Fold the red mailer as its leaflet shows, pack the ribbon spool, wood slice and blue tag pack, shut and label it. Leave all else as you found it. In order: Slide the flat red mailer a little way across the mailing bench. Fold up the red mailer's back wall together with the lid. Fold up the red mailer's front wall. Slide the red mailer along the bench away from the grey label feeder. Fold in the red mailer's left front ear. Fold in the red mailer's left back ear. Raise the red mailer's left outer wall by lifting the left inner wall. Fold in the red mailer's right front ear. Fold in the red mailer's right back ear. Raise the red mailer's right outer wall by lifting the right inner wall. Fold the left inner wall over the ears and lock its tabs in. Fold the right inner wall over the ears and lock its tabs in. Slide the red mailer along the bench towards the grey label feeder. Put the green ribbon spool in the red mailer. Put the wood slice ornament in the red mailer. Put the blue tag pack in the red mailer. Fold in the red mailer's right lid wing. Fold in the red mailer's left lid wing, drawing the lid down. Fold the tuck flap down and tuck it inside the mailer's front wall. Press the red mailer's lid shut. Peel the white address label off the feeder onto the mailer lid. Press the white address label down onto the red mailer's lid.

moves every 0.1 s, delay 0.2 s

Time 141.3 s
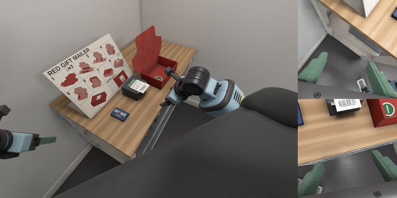C551 R521617347471587541553479582090e601603296 L402613294503590543600500492074e366553204 E475552

B499506495
B500503498
B502504497
B504509492
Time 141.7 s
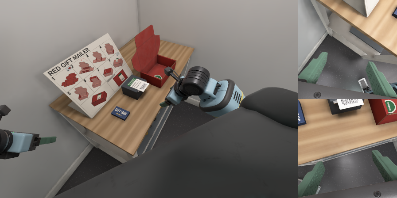C551 R521617347471587541553479582090e601603295 L402613294503590543600500492074e365553204 E475552

B507515487
B510521482
B512526479
B514530475
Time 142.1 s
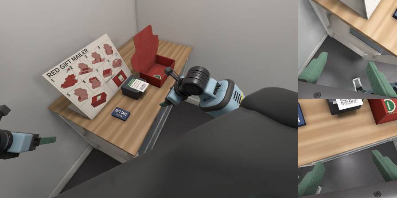C551 R521617347471587541553479582090e601603295 L402613294503590543600500492074e366553203 E475552

B515532473
B516534471
B517535470
B517535469
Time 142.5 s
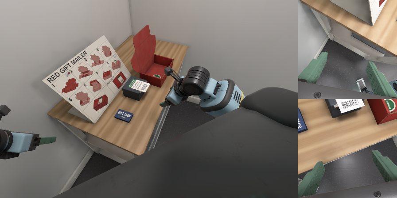C551 R521617347471587541553479582090e602603296 L402613294503590543600500492074e367553202 E475552

B517535470
B516534471
B515531473
B513527476
